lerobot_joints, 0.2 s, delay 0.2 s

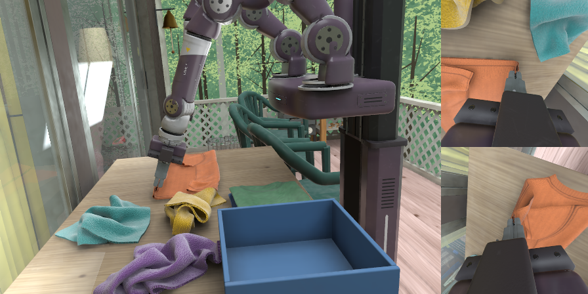R joints 1 45 7 118 -1 -12 59, 489 -198 107, 38 -1 -92, -80 -51 -33, 3. L joints -10 29 61 68 -19 1 121, 506 108 48, 36 -6 -93, 93 3 36, 2. Torso joints 765. Base. Camera 357 1016 373, -3 -97 -26, -100 5 -8
{"right_j1.pos": 1.4, "right_j2.pos": 44.9, "right_j3.pos": 6.8, "right_j4.pos": 117.7, "right_j5.pos": -1.1, "right_j6.pos": -12.1, "right_j7.pos": 59.4, "right_grip.pos": 3, "left_j1.pos": -10.5, "left_j2.pos": 29.2, "left_j3.pos": 60.8, "left_j4.pos": 67.9, "left_j5.pos": -19.1, "left_j6.pos": 0.8, "left_j7.pos": 120.6, "left_grip.pos": 2, "t1.pos": 765.2, "forward.pos": 0.0, "left.pos": 0.0, "turn_left.pos": 0.0}

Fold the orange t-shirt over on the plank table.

{"right_j1.pos": 1.7, "right_j2.pos": 43.5, "right_j3.pos": 11.5, "right_j4.pos": 123.8, "right_j5.pos": -1.4, "right_j6.pos": -26.1, "right_j7.pos": 59.4, "right_grip.pos": 0, "left_j1.pos": -10.1, "left_j2.pos": 23.8, "left_j3.pos": 69.9, "left_j4.pos": 65.6, "left_j5.pos": -10.0, "left_j6.pos": -5.1, "left_j7.pos": 110.6, "left_grip.pos": 3, "t1.pos": 764.5, "forward.pos": -0.1, "left.pos": 0.0, "turn_left.pos": 0.0}
